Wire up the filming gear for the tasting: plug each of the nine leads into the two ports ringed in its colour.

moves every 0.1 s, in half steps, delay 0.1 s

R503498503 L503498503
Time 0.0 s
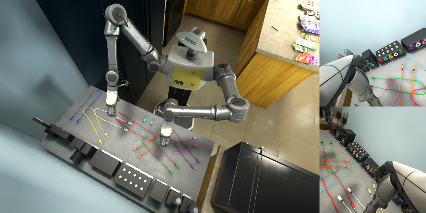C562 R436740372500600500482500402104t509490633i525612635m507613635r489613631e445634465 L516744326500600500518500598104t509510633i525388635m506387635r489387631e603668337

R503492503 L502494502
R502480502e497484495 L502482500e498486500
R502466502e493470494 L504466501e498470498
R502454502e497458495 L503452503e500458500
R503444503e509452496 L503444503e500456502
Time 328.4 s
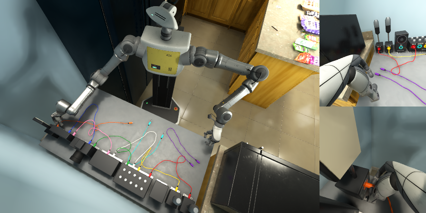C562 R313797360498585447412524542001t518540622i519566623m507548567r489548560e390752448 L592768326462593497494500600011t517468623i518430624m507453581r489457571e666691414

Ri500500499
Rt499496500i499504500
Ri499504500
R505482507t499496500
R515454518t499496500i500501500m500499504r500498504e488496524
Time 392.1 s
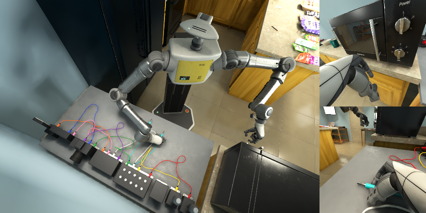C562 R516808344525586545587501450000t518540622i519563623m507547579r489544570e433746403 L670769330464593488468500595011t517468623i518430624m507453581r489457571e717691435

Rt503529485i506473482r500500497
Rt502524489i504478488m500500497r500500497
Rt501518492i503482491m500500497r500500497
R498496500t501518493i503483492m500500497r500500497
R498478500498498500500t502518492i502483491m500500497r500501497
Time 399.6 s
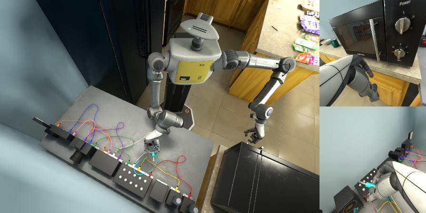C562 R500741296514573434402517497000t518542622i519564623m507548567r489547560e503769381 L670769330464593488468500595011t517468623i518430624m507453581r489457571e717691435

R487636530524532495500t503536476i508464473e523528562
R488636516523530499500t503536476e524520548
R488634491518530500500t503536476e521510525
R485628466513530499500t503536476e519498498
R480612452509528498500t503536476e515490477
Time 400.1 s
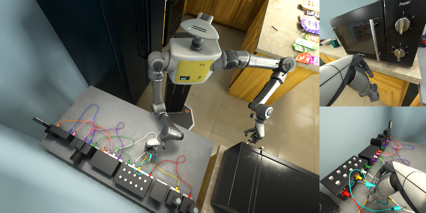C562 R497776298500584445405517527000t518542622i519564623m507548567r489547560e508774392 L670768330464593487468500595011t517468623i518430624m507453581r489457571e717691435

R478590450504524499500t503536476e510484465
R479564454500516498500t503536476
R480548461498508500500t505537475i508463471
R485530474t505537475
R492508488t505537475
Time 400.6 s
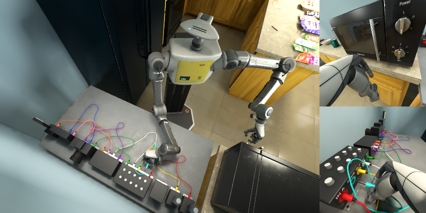C562 R491798286491586449411516543000t518543622i519564623m507548567r489547560e510771385 L670769330464593488468500595011t517468623i518430624m507453581r489457571e717691435

R497496497498500498500t505535477i508464473
Rt504530482i507467478m500501499r500501499
Rt503525486i506471483m500501498r500501498
Rt502521489i505476487
Rt502517492i504480491
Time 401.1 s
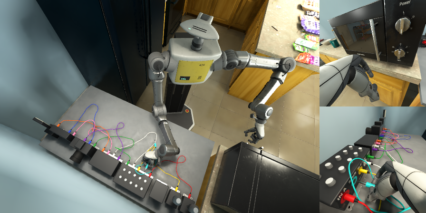C562 R491798286492585449411518543000t518541622i519563623m507549566r489548559e510770385 L670769330464593488468500595011t517468623i518430624m507453581r489457571e718691435

R498498500t502518491i504480490m500500501
Rt502518491r500500501
Rt502519491
Rt502519491r500499501
Rt502519491m500499501
R498498502t502519491
R495496497504504499500t502519491
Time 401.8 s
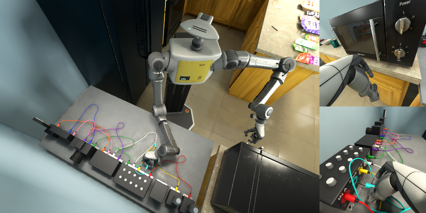C562 R491798285492585448411518543000t518540622i519563623m507549567r489547560e510770384 L670769330464593488468500595011t517468623i518430624m507453581r489457571e717691435

R493494492507506497500t502519491
R494496490505504497500t502519491
R495498495t502519491
R495498497t502519491
R495498495t502519491
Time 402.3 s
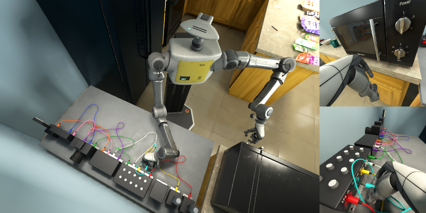C562 R490797283492587452413517546000t518540622i519563623m507548568r489547560e510768380 L670769330464593488468500595011t517468623i518430624m507453581r489457571e718691435

R493498492t502519491
R494498490t502519491
R495498495t502519491
Rt502519491
Rt502519491
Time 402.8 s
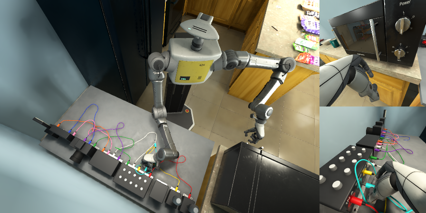C562 R489797281492587452413517546000t518540622i519563623m507548568r489547560e510767379 L670769330464593488468500595011t517468623i518430624m507453581r489457571e718691435

Rt502519491
Rt502519491
Rt502519491
Rt502519491
R497500503t502519491
Rt502519491
Rt502519491
Rt502519491
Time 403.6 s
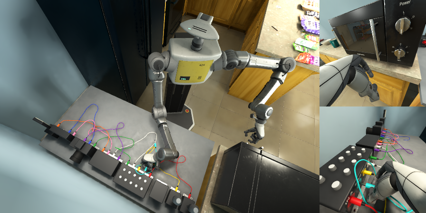C562 R489797282492587452413517546000t518540622i519563623m507548568r489547560e510767379 L670769330464593488468500595011t517468623i518430624m507453581r489457571e718691435

Rt502519491
R497500497t502519491
R492500490t502519491
R489498483t502519491
R488498481t502519491
R488498481t503524489i505477487
R488498479t503528486i506474483
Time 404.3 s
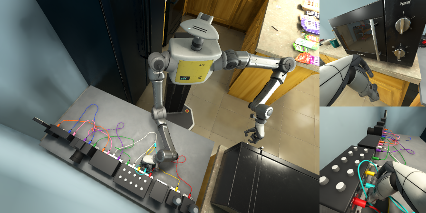C562 R487797278492587452413517546000t518540622i519563623m507548568r489547560e509765375 L670769330464593487468500595011t517468623i518430624m507453581r489457571e717691435

R488500479t504531483i507471480
R489500483t505535480i508468476
R490498488t505538477i508466473
Rt506539475i509465471
Rt506539475
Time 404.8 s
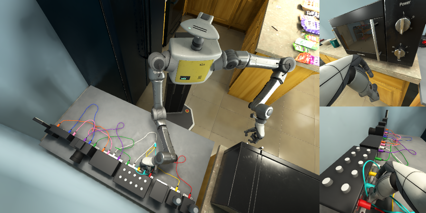C562 R487797276492587452413517546000t518541622i519562623m507548568r489547560e508764373 L670768330464593487468500595011t517468623i518430624m507453581r489457571e718691435

Rt506539475
R490498490t506538476
R491498494t506538475
R494498501t505538475
R497498505t506538475
R498498508t506538475
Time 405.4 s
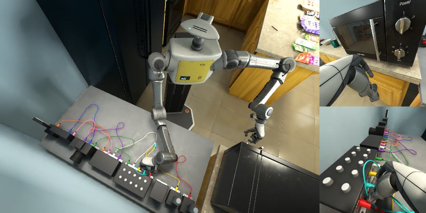C562 R487797276492587452413517545000t518541622i519563622m507548568r489547560e508764374 L670769330464593488468500595011t517468623i518430624m507453581r489457571e718691435

R498498508t506538475
Rt506538475
Rt506538475
Rt506538475
Rt506538475
R497498503500500500500t506538474
Rt506538474
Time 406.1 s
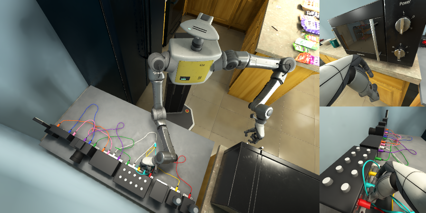C562 R487797276492587452413517545000t518542622i519564622m507548568r489547560e509765375 L670769330464593488468500595011t517468623i518430624m507453581r489457571e717691435

Rt506538475
Rt506538475
Rt505536477i508465474r500500501
R499498506498502500500t502522487i505476485m500499504r500499504
R498500508t500502497i501495497m500498508r500497508
Rt499491500i499505501m500499507r500499508
Rt498490500i498507501m500500507r500499506
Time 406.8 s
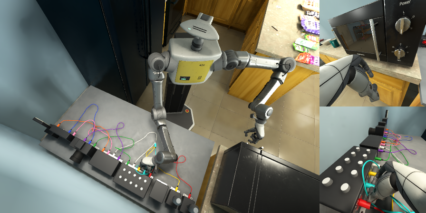C562 R487797276492587451413517545000t518540622i519563622m507547573r489544565e509765375 L670769330464593488468500595011t517468623i518430624m507453581r489457571e718691435

Rt498491501i498508502m500500505r500499504
R499500504t499496501i498508502m500500505r500499503
Rt500500501
R498490508t500501500i499506501
R504462519500496500500
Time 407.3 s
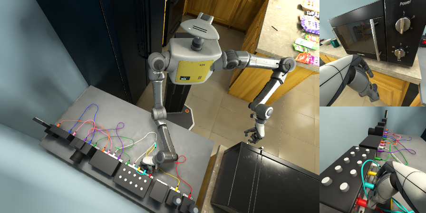C562 R487797277491587451413517546011t516531623i518568623m507547580r489543571e509765375 L670769330464593487468500595011t517468623i518430624m507453581r489457571e718691435

R508444526500488500500
R509456525502474500500i500498500
R506476520502456502500i500496500
R503484521500444502500e452528549
R505486524500436502500e439528554
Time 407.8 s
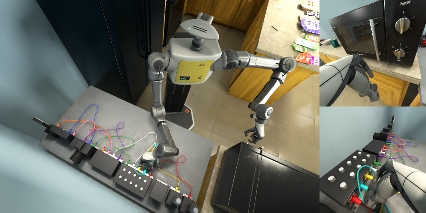C562 R490787282500587451405516528012t517532622i518572624m507547580r489544571e506769382 L670769330464593488468500595011t517468623i518430624m507453581r489457571e717691435

R505488524500432502500i500499499e411520552
R507492524498430502500e399510549
R507494524498430502500e407504549
R505496522498430502500e417498543
R506496520498430502500e416490537
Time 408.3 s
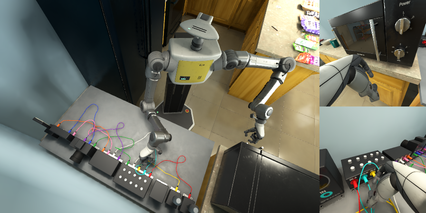C562 R493785288527587460407513466011t517532622i518570623m507547580r489544571e484774396 L670768330464593488468500595011t517468623i518430624m507453581r489457571e717691435

R506496520498430500500e413482532
R506496520498430500500e411474523
R506496518496430499500e411466515
R506496518496430499500
R506496518497430497500
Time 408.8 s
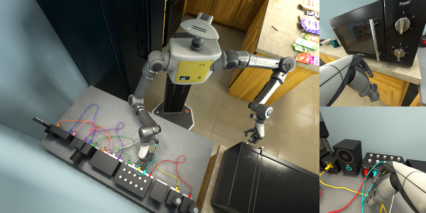C562 R497784295545588485453509412011t517532622i518570623m507547580r489544571e456766405 L670769330464593488468500595011t517468623i518430624m507453581r489457571e718691435

R507498516497432497500
R507498516497432497500
R507498516498430498500
R507500514498430498500
R509502514497432495500
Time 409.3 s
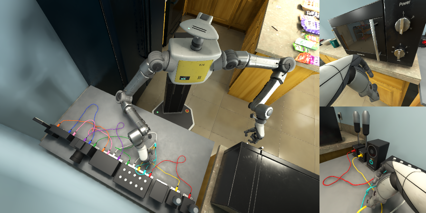C562 R500785301546588514517507402011t517532622i518570623m507547580r489544571e438750399 L670768330464593487468500595011t517468623i518430624m507453581r489457571e718691435

R509502514497432495500e490460444
R509504514498432498500
R511506515498432498500
R513510515499430496500
R513512515501430496500
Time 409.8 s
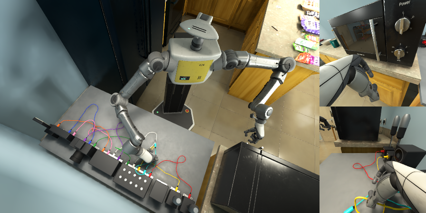C562 R503787306530588538573504432011t517532622i518570623m507547580r489544571e439742383 L670769330465593488468500595011t517468623i518430624m507453581r489457571e717691435

R513512515501432496500
R513514517501432496500
R513516517500432498500
R513516515500438498500
R511516515502448498500
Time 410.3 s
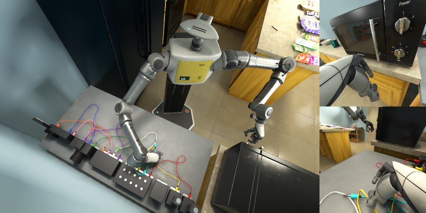C562 R505792311507587549599501484011t517532622i518570623m507547580r489544571e449739369 L670769330465593488468500595011t517468623i518430624m507453581r489457571e717691435

R508512512502460500500
R503504507500480500500
hold
hold
hold
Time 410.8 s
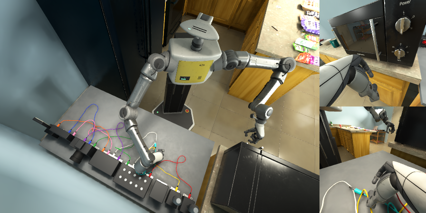C562 R506795313493587549599500513011t517532622i518570623m507547580r489544571e456738362 L670769330464593488468500595011t517468623i518430624m507453581r489457571e717691435

R496518528500506500500
R491534551500510500500
R488536555500512500500
R488530544500510500500
R493530529502508500500
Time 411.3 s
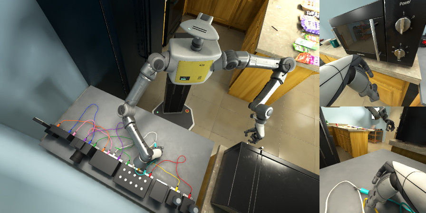C562 R505801322496587550600501506011t517532622i518570623m507547580r489544571e450744373 L670768330464593487468500595011t517468623i518430624m507453581r489457571e718691435

R497530516
R499524506
R499518504
R500510502
hold
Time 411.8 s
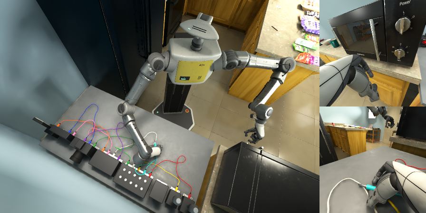C562 R505808325498586551600501503011t517532622i518570623m507547580r489544571e451746374 L670769330464593488468500595011t517468623i518430624m507453581r489457571e718691435

Rt500501500
hold
Rt500502500i500499500
Rt501505500i501495500
R498500502502500498500
Rt501505500i501495500
R500498502t501505500i500495500
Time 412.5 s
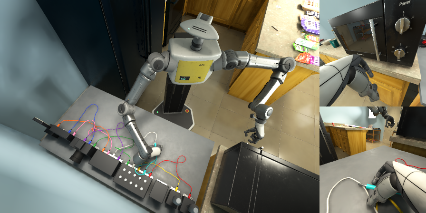C562 R505808325498586551600500504005t517535622i519566624m507547580r489544571e451746374 L670769330464593488468500595011t517468623i518430624m507453581r489457571e717691435

Rt501505500i500495500
Rt501508498i501493497m500500499r500500499
Rt503524489i505477486m500500497r500500497
Rt505537478i508466473m500500496
Rt506540474i509464469r500500497
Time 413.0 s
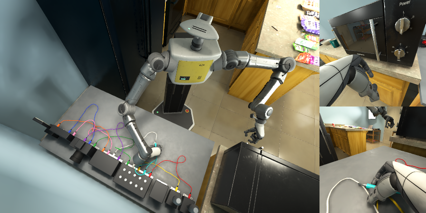C562 R505808325498586551600500504000t518539622i519563624m507547579r489544570e451746374 L670769330464593488468500595011t517468623i518430624m507453581r489457571e717691435

Rt506540474i509465470m500500497r500500497
Rt506539475i509464471m500500497r500500497
Rt505537475m500500497r500500497
R498496502t505536476m500500497r500501497
R498478502498500500500t505536475m500500497r500501497
